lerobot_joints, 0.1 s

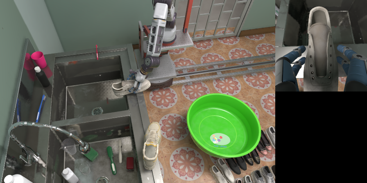R joints 25 33 108 125 -38 20, 759 -364 936, -2 -54 -84, -100 2 1, 85, tips 18 -49 147, 18 51 147, -18 52 147, -18 -52 147. Torso joints 405. Base. Camera 1707 -460 2147, -59 8 -80, 17 99 -2
{"j1.pos": 25.4, "j2.pos": 33.4, "j3.pos": 108.1, "j4.pos": 125.3, "j5.pos": -37.8, "j6.pos": 19.7, "grip.pos": 67, "thumb_x.pos": 18.4, "thumb_y.pos": -49.4, "thumb_z.pos": 146.7, "index_x.pos": 18.4, "index_y.pos": 51.4, "index_z.pos": 146.7, "middle_x.pos": -18.4, "middle_y.pos": 51.9, "middle_z.pos": 146.6, "ring_x.pos": -18.4, "ring_y.pos": -52.0, "ring_z.pos": 146.6, "t1.pos": 404.7, "forward.pos": 0.0, "left.pos": 0.0, "turn_left.pos": 0.0}

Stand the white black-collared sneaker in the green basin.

{"j1.pos": 25.4, "j2.pos": 33.4, "j3.pos": 108.1, "j4.pos": 125.3, "j5.pos": -37.8, "j6.pos": 19.6, "grip.pos": 63, "thumb_x.pos": 18.4, "thumb_y.pos": -48.7, "thumb_z.pos": 146.7, "index_x.pos": 18.4, "index_y.pos": 46.5, "index_z.pos": 146.7, "middle_x.pos": -18.4, "middle_y.pos": 47.0, "middle_z.pos": 146.6, "ring_x.pos": -18.4, "ring_y.pos": -47.2, "ring_z.pos": 146.6, "t1.pos": 404.7, "forward.pos": 0.0, "left.pos": 0.0, "turn_left.pos": 0.0}
